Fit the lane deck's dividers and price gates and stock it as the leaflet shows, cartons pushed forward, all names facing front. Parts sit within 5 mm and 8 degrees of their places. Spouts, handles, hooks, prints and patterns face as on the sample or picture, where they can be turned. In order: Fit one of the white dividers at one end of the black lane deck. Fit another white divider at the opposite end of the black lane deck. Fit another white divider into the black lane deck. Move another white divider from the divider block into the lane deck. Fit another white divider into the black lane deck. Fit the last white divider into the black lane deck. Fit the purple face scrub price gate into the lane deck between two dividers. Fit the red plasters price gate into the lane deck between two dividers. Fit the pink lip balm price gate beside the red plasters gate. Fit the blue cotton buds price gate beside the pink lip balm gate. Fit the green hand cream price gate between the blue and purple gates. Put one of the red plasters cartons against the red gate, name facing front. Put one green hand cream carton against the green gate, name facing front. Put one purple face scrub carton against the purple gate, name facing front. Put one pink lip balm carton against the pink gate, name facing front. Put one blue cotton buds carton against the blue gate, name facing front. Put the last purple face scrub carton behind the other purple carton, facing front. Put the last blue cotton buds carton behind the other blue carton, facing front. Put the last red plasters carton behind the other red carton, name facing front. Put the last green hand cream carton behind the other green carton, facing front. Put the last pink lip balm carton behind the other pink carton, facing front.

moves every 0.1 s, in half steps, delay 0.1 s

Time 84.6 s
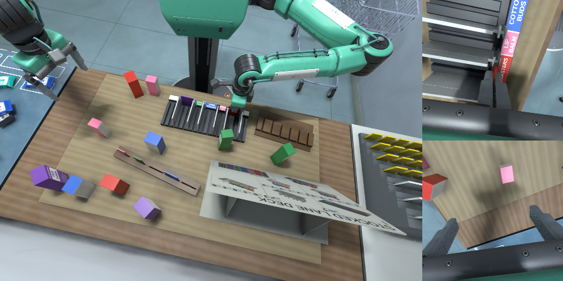C567 R406622337500600500460500408110e347589406 L534668349501600500518500598001e624605366

L502500501500500500516
hold
hold
hold
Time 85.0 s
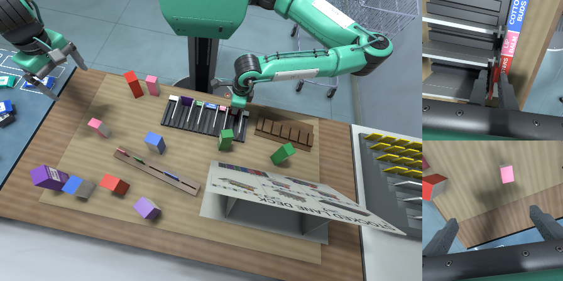C567 R406622337500600500460500408110e347589406 L534668349501600500518500598017e624606366

hold
hold
hold
R507500495500500500477 L501490503
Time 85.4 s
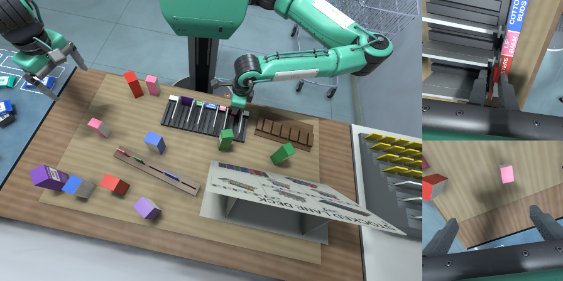C567 R406622337500600500460500408110e347589406 L534668349501600500518500598017e624606366

R515508483500500500460 L501476503
R534530459499500502464 L502448501e497466501
R552554439499500502463 L505420498
R561572426 L516402490500498500500
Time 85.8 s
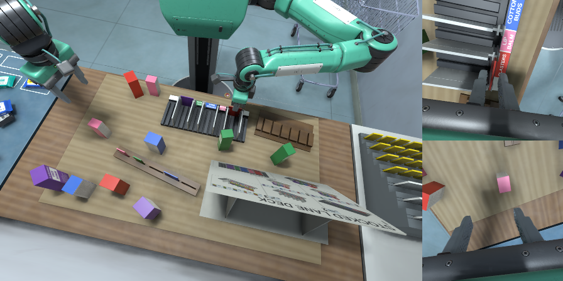C567 R413629328499600500460500408042e352589397 L534657348501600499518500598017e624599367

R562580424498500499475 L532402478500494500500
R562584424 L554416456500488500500
R560582427 L576438440500482500500
R559580429e562522428 L590462429500480500500
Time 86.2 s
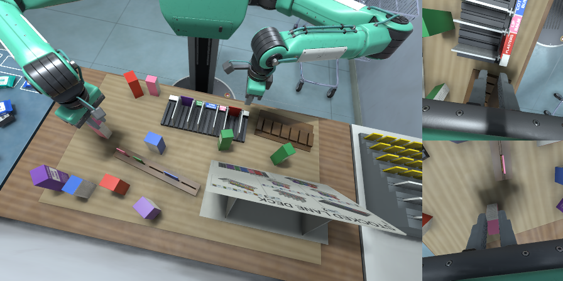C567 R426647311500600500460500408017e363594381 L545639339500600500510500600017e631593374

R552568439 L592486426500480500500
R534546459 L593496424500480500500
R515524479 L592498426500480500500e519502521
R504506493 L592498426499480497500
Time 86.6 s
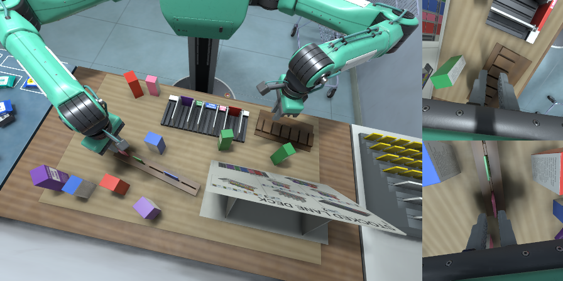C567 R434658301499600500460500408017e372598372 L566637322500600501494499600017e637594380

L590496425498480499500
L591498423498480499500
L590500425498480499500
L579500435498482499500
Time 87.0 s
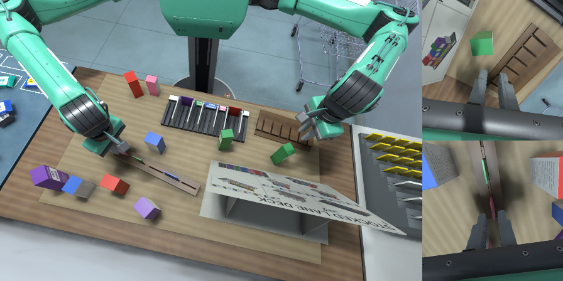C567 R434658301500600500460499408017e372598372 L587637306500600501479499598017e638595382

L563498447498486499500
L540498466499492497500
R499498502 L517498484499496497500
L505498496498498499500
